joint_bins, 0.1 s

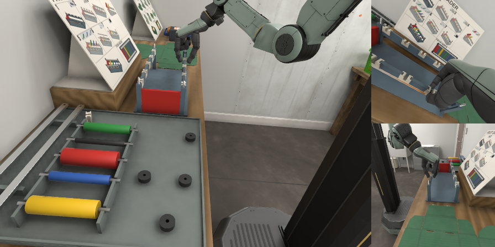R joints 60 18 89 31 -83 -51, 467 -425 965, 4 0 -100, 99 -10 4, 8, tips 20 36 149, 21 72 150, 8 54 76, -14 51 68. Torso joints 781. Base. Camera 485 516 1268, -4 -83 -55, -100 0 8

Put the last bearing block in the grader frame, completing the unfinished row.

128 128 128 128 128 128 28 128 129 128 128 128 128 128 131 129 128 128 128 128 128 128 128
